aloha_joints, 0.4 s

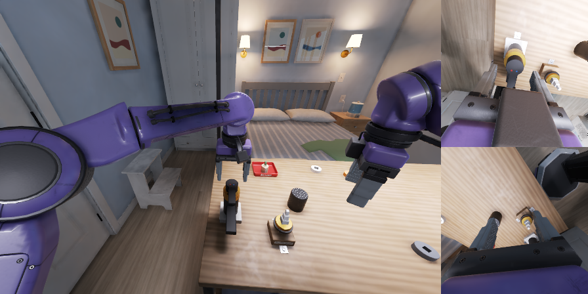R joints 155 58 60 101 71 142 107, 408 -292 251, 0 0 -100, -86 52 0, 74. L joints 141 1 53 69 1 -104 80, 504 -10 191, 1 0 -100, -1 -100 0, 70. Torso joints 561. Base. Camera 140 5 503, 87 5 -50, 6 -100 0
[2.467, 0.020, 0.931, 1.203, 0.026, -1.823, 1.404, 0.74, 2.698, 1.004, 1.040, 1.766, 1.246, 2.473, 1.865, 0.79, 0.561, 0.000, 0.000, 0.000]

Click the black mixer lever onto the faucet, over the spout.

[2.660, 0.108, 0.991, 1.347, 0.163, -1.939, 1.529, 1.00, 2.698, 1.005, 1.040, 1.767, 1.246, 2.473, 1.865, 0.79, 0.561, 0.000, 0.000, -0.001]
